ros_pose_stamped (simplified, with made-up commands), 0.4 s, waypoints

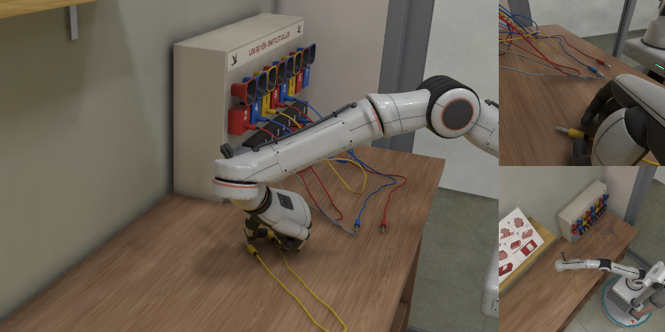R 635 215 10, 34 -36 -87, -74 -67 -1, 11, tips 24 43 154, 25 90 157, 9 61 105, -14 57 93, -30 55 84. Base. Camera 166 1379 684, 39 -84 -37, -90 -43 4
pose: {position: {x: 0.6347, y: 0.2154, z: 0.0104}, orientation: {x: 0.884, y: -0.390, z: 0.238, w: 0.101}}
gripper: {position: 0.0109}
thumb: {thumb_x: 0.0243, thumb_y: 0.0433, thumb_z: 0.1545}
index: {index_x: 0.0247, index_y: 0.0898, index_z: 0.1565}
middle: {middle_x: 0.0091, middle_y: 0.0613, middle_z: 0.1050}
ring: {ring_x: -0.0138, ring_y: 0.0570, ring_z: 0.0933}
little: {little_x: -0.0303, little_y: 0.0554, little_z: 0.0841}
base: {forward: 0.0000, left: 0.0000, turn_left: 0.000}

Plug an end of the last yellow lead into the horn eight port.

pose: {position: {x: 0.6348, y: 0.2145, z: -0.0015}, orientation: {x: 0.884, y: -0.390, z: 0.238, w: 0.100}}
gripper: {position: 0.0106}
thumb: {thumb_x: 0.0245, thumb_y: 0.0434, thumb_z: 0.1544}
index: {index_x: 0.0246, index_y: 0.0894, index_z: 0.1564}
middle: {middle_x: 0.0091, middle_y: 0.0614, middle_z: 0.1049}
ring: {ring_x: -0.0141, ring_y: 0.0574, ring_z: 0.0934}
little: {little_x: -0.0295, little_y: 0.0557, little_z: 0.0841}
base: {forward: 0.0001, left: 0.0000, turn_left: 0.000}
